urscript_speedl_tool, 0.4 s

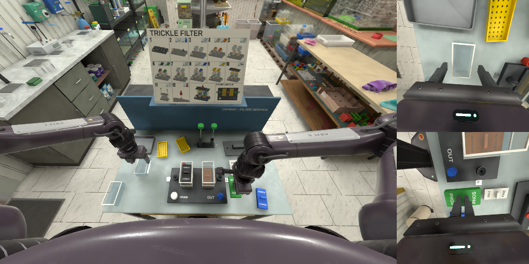R 164 605 170, 0 100 0, 0 0 100, 7. L -303 637 300, 1 100 0, 100 -1 0, 74. Base. Head 0 52. Camera 725, 0 79 61, 100 0 0

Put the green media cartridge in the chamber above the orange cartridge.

speedl(in_tool([0.172, 0.092, -0.124, 0.00, 0.00, 0.00]), a=5) # right
rq_move(255) # right
speedl(in_tool([0.001, -0.002, 0.001, 0.00, 0.00, 0.00]), a=5) # left
rq_move(84) # left
set_base([0.000, 0.000, 0.000])
set_head([0.00, 0.00])
